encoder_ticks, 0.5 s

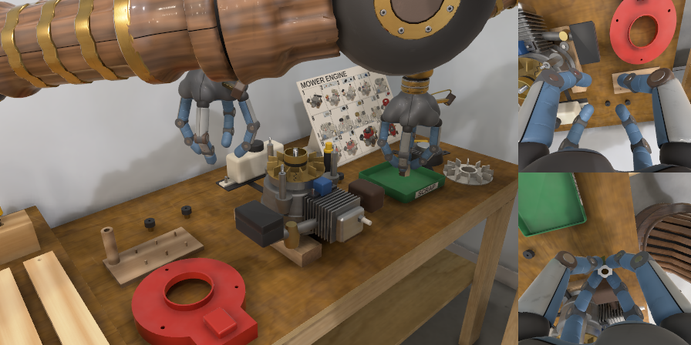R joints 56 97 -118 128 77 -63 -54, 507 -254 903, 0 0 -100, -61 79 0, 18, tips 0 -18 177, 18 -2 177, -2 19 177, -19 1 177. L joints 52 83 -90 119 83 -94 23, 588 199 1024, 0 1 -100, -71 70 1, 65, tips 0 42 179, 43 0 179, 0 -43 179, -42 0 179. Torso joints 368. Base. Camera -173 508 1373, 79 -41 -45, -48 -88 -4
2689,3151,700,3508,2925,1327,1430,18,0,-18,177,18,-2,177,-2,19,177,-19,1,177,2635,2989,1023,3406,2997,980,2308,65,0,42,179,43,0,179,0,-43,179,-42,0,179,368,0,0,2048

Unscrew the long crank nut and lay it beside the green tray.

2730,3050,606,3454,2796,1349,1605,3,-1,5,162,-14,7,154,7,-14,153,13,-7,155,2442,2991,1024,3323,2992,995,2263,66,0,42,179,43,0,179,0,-43,179,-42,0,179,367,0,0,2048
